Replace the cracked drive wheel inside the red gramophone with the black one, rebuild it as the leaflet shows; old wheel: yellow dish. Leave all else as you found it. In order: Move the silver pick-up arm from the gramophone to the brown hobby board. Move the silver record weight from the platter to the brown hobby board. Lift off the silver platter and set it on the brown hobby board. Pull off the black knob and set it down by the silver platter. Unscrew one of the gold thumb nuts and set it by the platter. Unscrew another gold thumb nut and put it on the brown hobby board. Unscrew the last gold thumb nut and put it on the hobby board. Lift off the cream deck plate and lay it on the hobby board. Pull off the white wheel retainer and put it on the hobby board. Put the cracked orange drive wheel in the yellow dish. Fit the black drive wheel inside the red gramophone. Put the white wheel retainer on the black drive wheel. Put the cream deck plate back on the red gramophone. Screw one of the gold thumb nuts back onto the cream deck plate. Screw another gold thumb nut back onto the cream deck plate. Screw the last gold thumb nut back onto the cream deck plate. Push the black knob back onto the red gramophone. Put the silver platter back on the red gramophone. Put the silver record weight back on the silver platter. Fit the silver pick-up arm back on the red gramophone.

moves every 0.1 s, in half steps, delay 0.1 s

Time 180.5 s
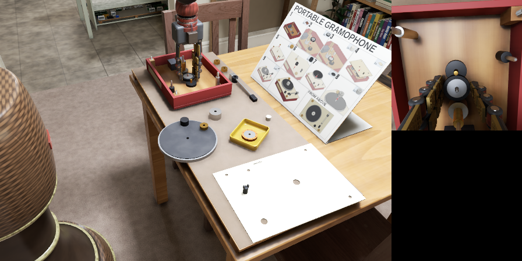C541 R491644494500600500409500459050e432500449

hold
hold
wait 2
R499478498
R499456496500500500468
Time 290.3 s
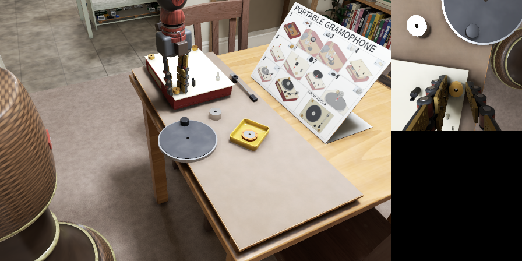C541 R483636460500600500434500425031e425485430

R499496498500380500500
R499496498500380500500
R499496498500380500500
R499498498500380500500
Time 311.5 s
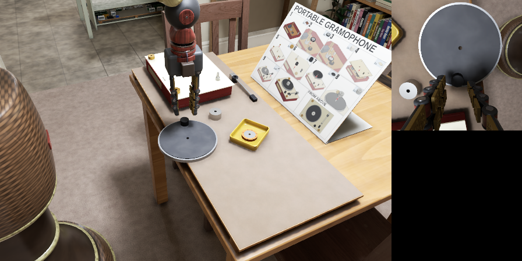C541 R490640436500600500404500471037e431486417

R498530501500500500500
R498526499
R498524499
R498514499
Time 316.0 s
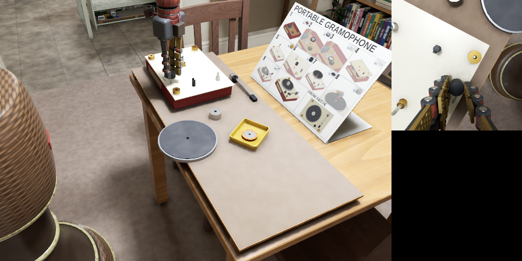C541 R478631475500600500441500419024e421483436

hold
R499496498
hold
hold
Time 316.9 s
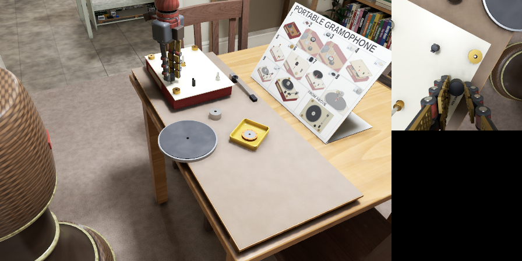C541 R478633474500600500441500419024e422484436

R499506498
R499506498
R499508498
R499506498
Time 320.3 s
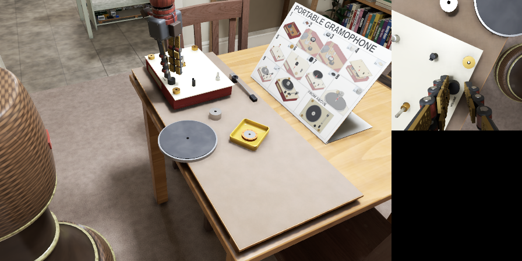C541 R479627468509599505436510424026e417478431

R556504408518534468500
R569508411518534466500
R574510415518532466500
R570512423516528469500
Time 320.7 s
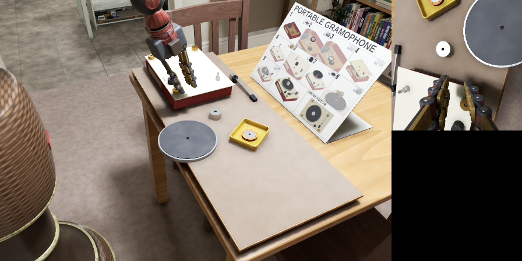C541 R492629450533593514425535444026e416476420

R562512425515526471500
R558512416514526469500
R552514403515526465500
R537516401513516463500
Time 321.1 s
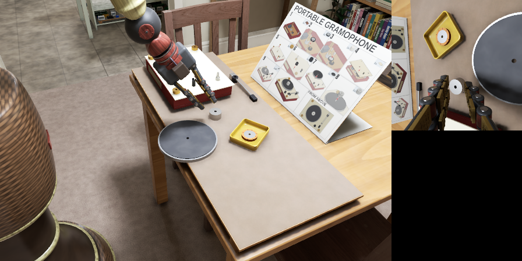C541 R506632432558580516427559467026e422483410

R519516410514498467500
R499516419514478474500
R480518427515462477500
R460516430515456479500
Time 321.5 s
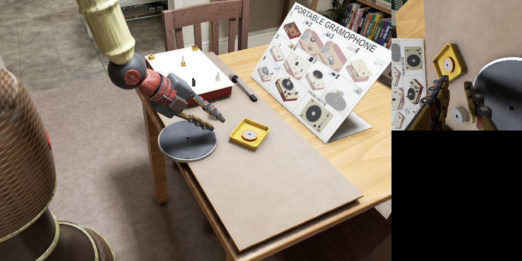C541 R507636415569565532444576466026e428491393

R435516431516452483500
R414516436517452487500
R403516441516456489500
R406516451514460492500
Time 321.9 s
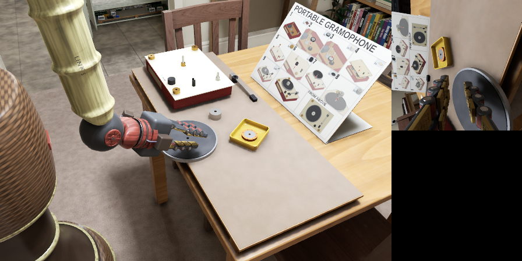C541 R491639402560553561465585461026e431501367

R414514459513464494500
R436516472510470497500
R462518483506478498500
R484522494502488499500
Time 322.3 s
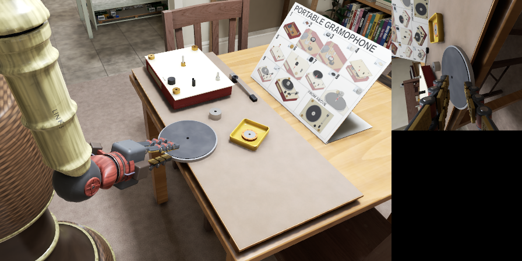C541 R478642395547545576476589461026e430508351

R494528500
R496524501
R498512501
hold
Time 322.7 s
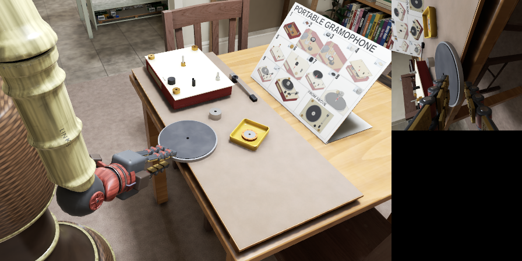C541 R477647395545545577477589461026e432513350

hold
hold
R498496501
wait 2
R497496503
hold
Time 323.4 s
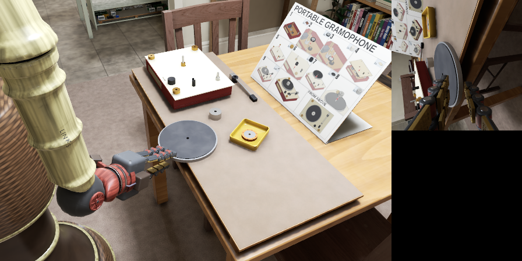C541 R477647395545546577477589461026e432513350

hold
Re509504494
hold
hold
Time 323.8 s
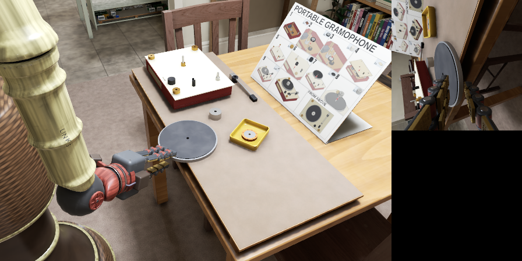C541 R477647395545545577477589461026e433513349

R498500501505500496500
R498502501511500493500
R496508501516500489500
R497510503519500487500
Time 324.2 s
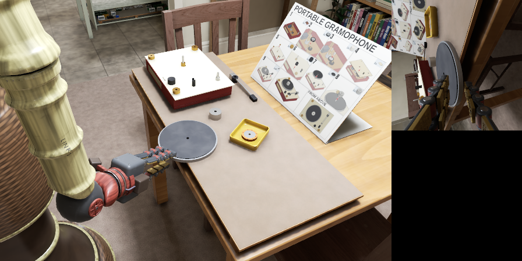C541 R477648395547540579479592466026e433516348

R495512505521498486500
R497510505521500486500
R497510503522500488500
R497510503522500488500
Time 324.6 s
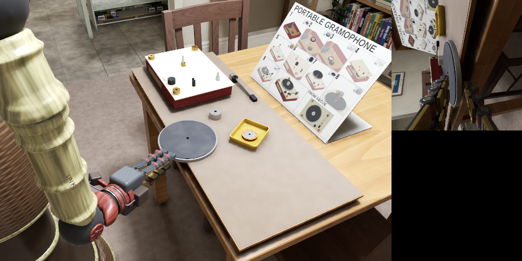C541 R477651396549521585490598482026e435533342

R497508503520500488500
R500506506518500489500
R507502519514502490500
R515500533511502493500
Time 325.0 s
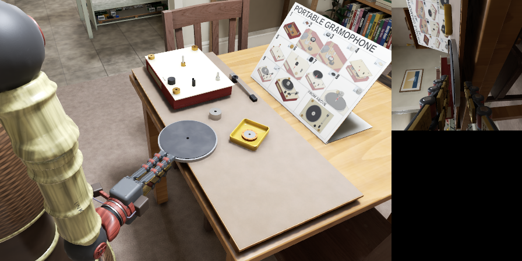C541 R478653396550507586497600494026e437543340

R519500538507500496500
R515500533507500496500
R509496518
hold
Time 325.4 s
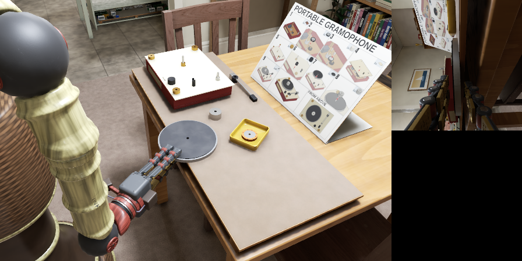C541 R482653403550500587500600500026e441549345

R498496501
R496498501500500500474
hold
hold
hold
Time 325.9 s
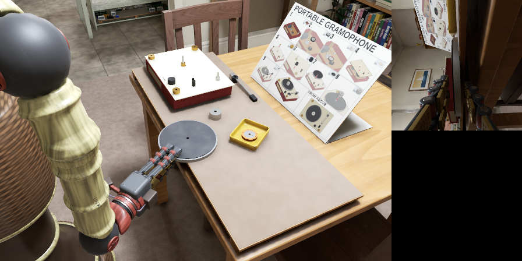C541 R482653403550500586500600500026e442550346

hold
hold
R498496501
hold
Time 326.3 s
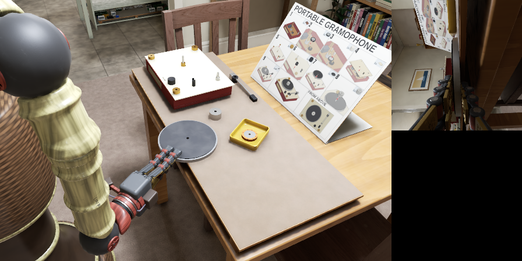C541 R482653404550500586500600500012e442550346

hold
hold
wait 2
R498494501503500497500
R499492502505500496500
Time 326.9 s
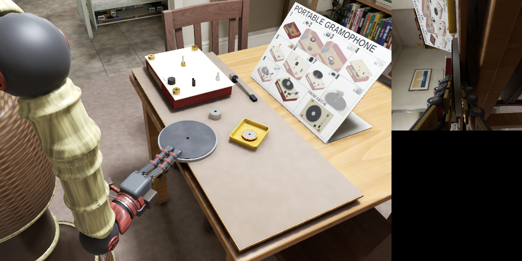C541 R482653404550500586500600500012e442550346

R501482502505500496500
R499470502
R498460501
R496456501
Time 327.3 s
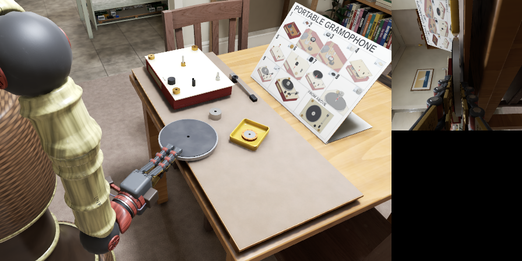C541 R482651404550499586500600502012e442548346

R499452504505502496500
R499448513505506496500
R499446535503510497500
R501442558503512497500
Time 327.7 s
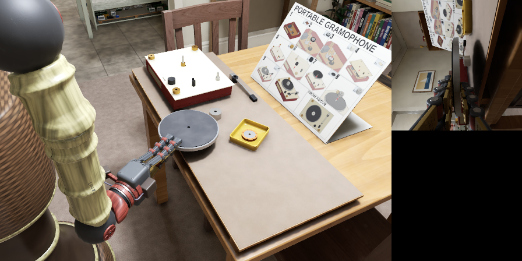C541 R482642405553498585500600502012e441540348

R508444581505512496500
R516450595505512495500
R523460601503514495500
R528464602503512497500
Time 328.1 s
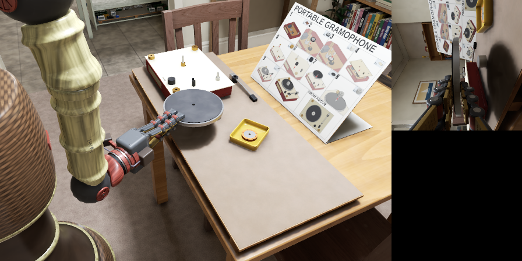C541 R484632420562498578501600502012e444530364

R528468602505512496500
R528470604505512496500
R527474607503512497500
R527474607503510495500
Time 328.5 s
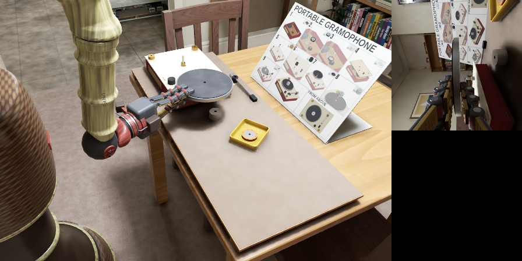C541 R490627441571498570501600502012e447524392

R521478608503512495500
R517480609503512495500
R512480611503512497500
R505482611505512496500
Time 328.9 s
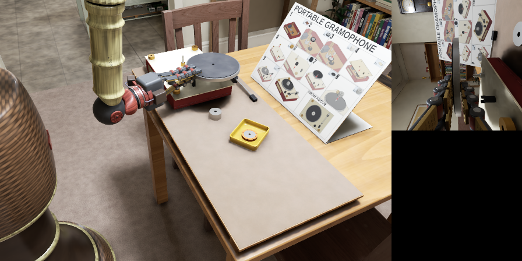C541 R496624466579498561501600501012e441520427

R490484602505512495500
R475490592503512495500
R456492576503512497500
R439494564503510497500
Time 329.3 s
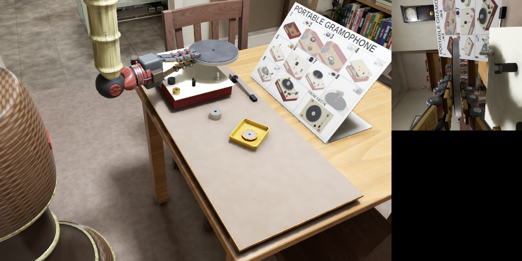C541 R494622485585498553502600501012e432520445

R423496546503508497500
R417498529503508497500
R421504513503506495500
R433508504501504496500
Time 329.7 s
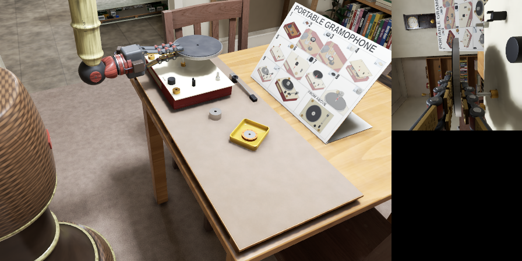C541 R477623495590498544501600501012e413521465

R454512500501502498500
R475510499503502497500
R489504499
hold
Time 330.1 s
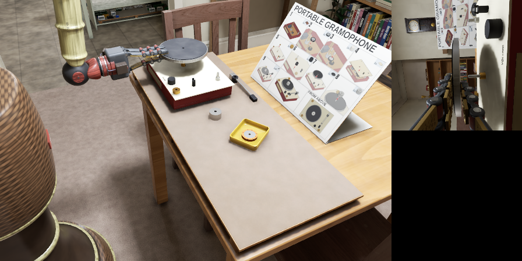C541 R468626495591498542502600501012e408524468

R499494498501500496500
hold
hold
R499494498503500495500
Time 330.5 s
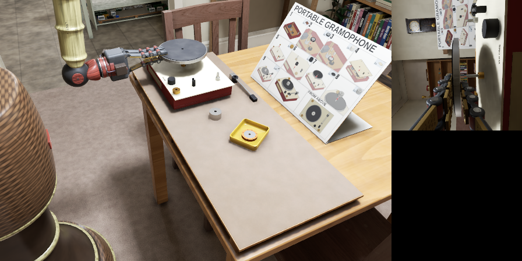C541 R468627495591498542502600501012e408524469

hold
R499498498
R500502500
R499506502501500496500
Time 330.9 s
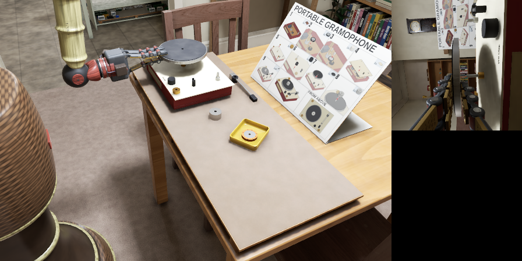C541 R468627495591497542503600501012e408525469

R499508502
R500504500
R499500498
R499494498503500495500
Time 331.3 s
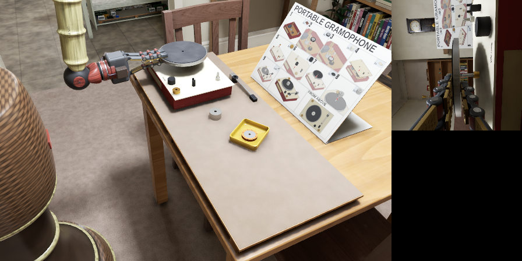C541 R468630496591497542503600501012e408528470

hold
hold
hold
hold
R499496498
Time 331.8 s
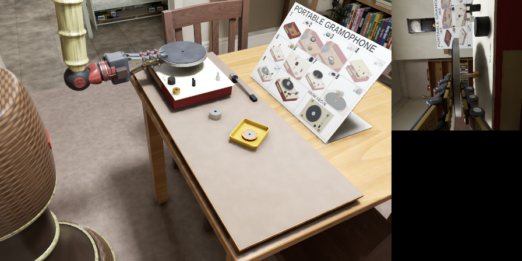C541 R468630496591496542504600501012e408529470

R499498498
R499500498
R499502496
R499502496
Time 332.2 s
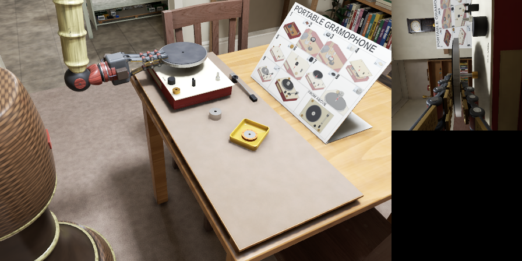C541 R468631496591496542504600501012e408530470

R499502496
R499504498
R499504498
R499502498
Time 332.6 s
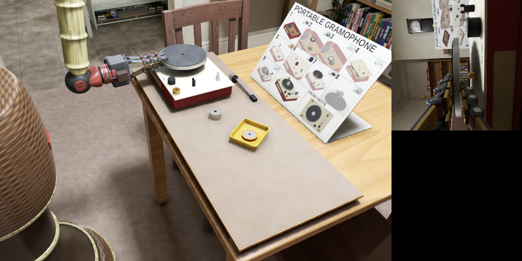C541 R468633496591496542504600501012e408532471

R499502498
R499502498
R499504498
hold
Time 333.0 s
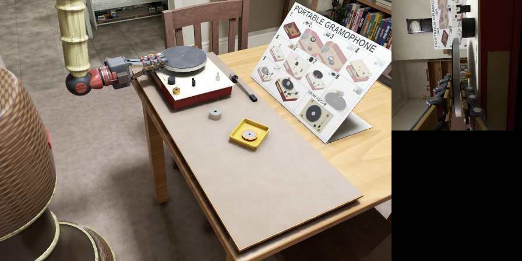C541 R468634496591496542504600501012e409533471

R499498498
hold
hold
R499494496499500498500
R499494496499500504510
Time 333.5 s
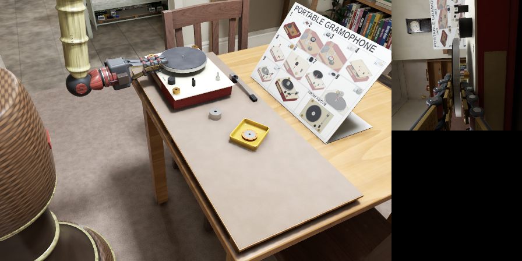C541 R468635496591496542503600501012e409534471

R499494496499500504506
R499492496501500502510
R499492496501500502500
R501496498497500505500
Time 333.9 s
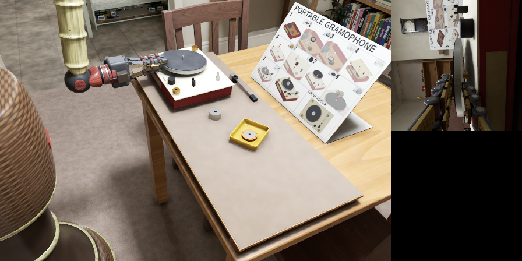C541 R468635496591501542499600500018e408531470

R501496498496500507500
R499496498496500507500
R499496498498500507500
R499496498496500509508
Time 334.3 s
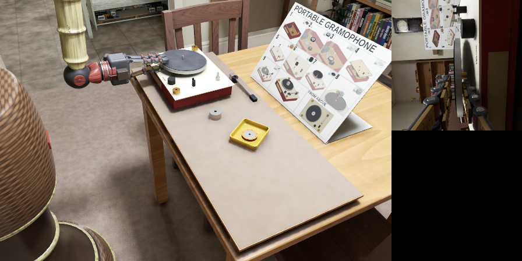C541 R469635496590508542493600497021e408526469

R498496499495500512500
R495496497494500514500
R495496495492500517500
R492494494493500519500
